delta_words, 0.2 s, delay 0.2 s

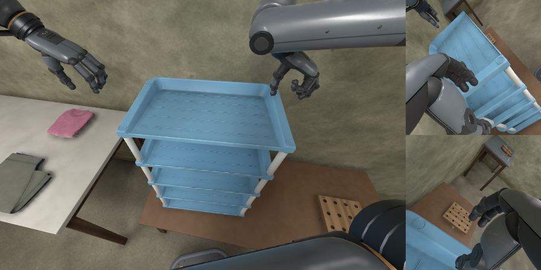R 251 284 405, 1 100 2, 99 -1 -10, 60, tips 17 8 123, 27 85 125, 6 85 124, -13 40 66. L -334 258 397, 1 100 2, -99 0 12, 60, tips 17 -8 124, 27 -85 125, 6 -85 124, -16 -85 121. Base. Head -10 50. Camera 1581, 0 77 64, 100 0 0

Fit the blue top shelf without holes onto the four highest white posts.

R right 70 up 11 near 15 tipnear 1 ccw 11 open 1t500500500i500500500m500500500r500500500 L right 0 open 1t500500500i500500500m500500500r500500500
